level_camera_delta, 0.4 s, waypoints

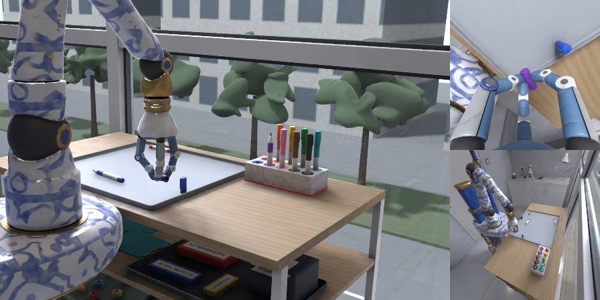R -145 372 1180, 1 100 -3, 97 -2 -25, 8, tips 0 -10 144, 17 10 146, -7 0 144. Base. Camera 1222, 1 25 97, 100 -2 0

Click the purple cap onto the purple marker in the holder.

R548446543474426480492t500512493i479487488m517494488
